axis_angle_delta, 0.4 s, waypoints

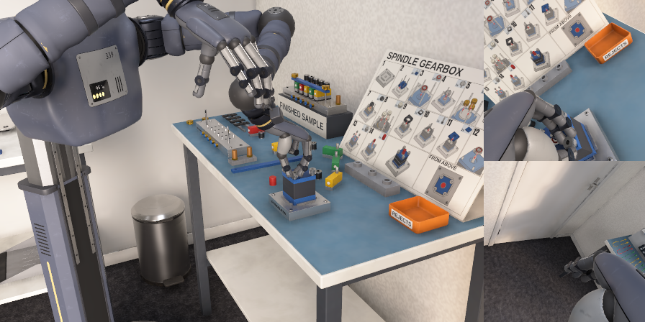R 560 -184 384, 0 0 -100, 100 0 0, 96, tips 15 -12 123, 21 106 124, 4 106 125, -13 107 122, -28 104 102. L 505 161 109, 0 -1 -100, -60 -80 0, 8, tips 14 -34 124, 24 -57 125, 6 -57 125, -10 -43 56, -22 -42 51. Base. Camera 939 -807 575, -47 80 -38, 87 49 -5

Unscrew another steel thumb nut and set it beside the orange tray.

right position: 0.0 0.1 0.0
left position: -0.1 0.0 0.0; rotation: 0.11 0.13 0.99 4.1; gripper: 0.0; thumb: 0.1 -0.5 -0.1; index: -0.1 0.2 0.0; middle: 0.0 0.3 -0.1; ring: -0.1 0.0 0.1; little: 0.1 0.1 0.1
base: 0.0 0.0 0.0
